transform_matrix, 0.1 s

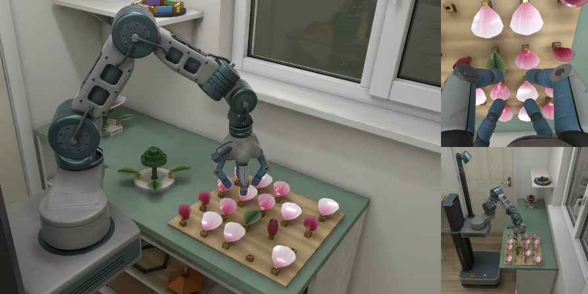R 494 -139 135, 14 -1 -99, 75 65 10, 54, tips 0 -36 158, 37 0 158, 0 36 158, -36 0 157. Base. Camera -369 -664 771, 73 51 -47, 59 -81 4
matrix: -0.645 0.752 0.136 0.494 0.758 0.652 -0.008 -0.139 -0.095 0.098 -0.991 0.135; gripper: 0.054; thumb: 0.000 -0.036 0.158; index: 0.037 0.000 0.158; middle: 0.000 0.036 0.158; ring: -0.036 0.000 0.157
base: 0.000 0.000 0.000

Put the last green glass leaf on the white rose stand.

matrix: -0.695 0.707 0.134 0.487 0.713 0.701 0.002 -0.175 -0.093 0.097 -0.991 0.113; gripper: 0.053; ring: -0.037 0.000 0.158
